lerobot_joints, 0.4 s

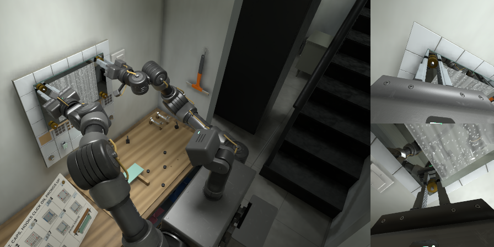R joints 90 18 -31 94 -72 -77 126, 716 -189 650, 100 -6 0, 5 93 38, 24. L joints 148 2 -138 90 -37 -31 -171, 730 80 648, 100 -6 -2, -5 -97 24, 24. Torso joints 760. Base. Camera -57 506 1315, 31 -64 -70, -84 -54 12
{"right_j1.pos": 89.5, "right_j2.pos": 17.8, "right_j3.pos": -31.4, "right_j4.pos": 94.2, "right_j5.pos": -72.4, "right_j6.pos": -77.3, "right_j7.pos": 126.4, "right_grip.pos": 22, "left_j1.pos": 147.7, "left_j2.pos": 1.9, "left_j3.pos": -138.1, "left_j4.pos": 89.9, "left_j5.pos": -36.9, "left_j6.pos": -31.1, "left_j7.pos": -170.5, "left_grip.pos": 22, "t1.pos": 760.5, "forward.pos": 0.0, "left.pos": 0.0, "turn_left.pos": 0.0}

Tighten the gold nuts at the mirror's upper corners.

{"right_j1.pos": 89.0, "right_j2.pos": 17.3, "right_j3.pos": -30.1, "right_j4.pos": 94.3, "right_j5.pos": -73.1, "right_j6.pos": -77.8, "right_j7.pos": 127.1, "right_grip.pos": 14, "left_j1.pos": 147.9, "left_j2.pos": 1.8, "left_j3.pos": -138.3, "left_j4.pos": 90.1, "left_j5.pos": -36.9, "left_j6.pos": -31.2, "left_j7.pos": -171.5, "left_grip.pos": 14, "t1.pos": 761.0, "forward.pos": 0.1, "left.pos": 0.0, "turn_left.pos": 0.0}
